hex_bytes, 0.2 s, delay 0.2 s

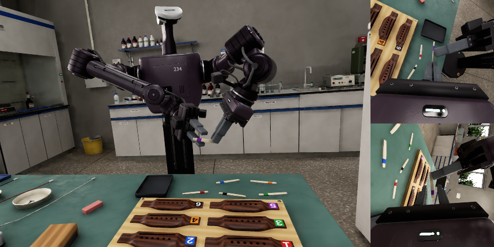R 31 164 621, 40 32 -86, 27 -94 -23, 25. L 72 164 608, -53 83 19, -3 -24 97, 2. Camera 314, -2 19 98, 100 8 0

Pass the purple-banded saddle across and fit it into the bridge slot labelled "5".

7FE80579B800800800C4A7F37EE8008057FB807FFC
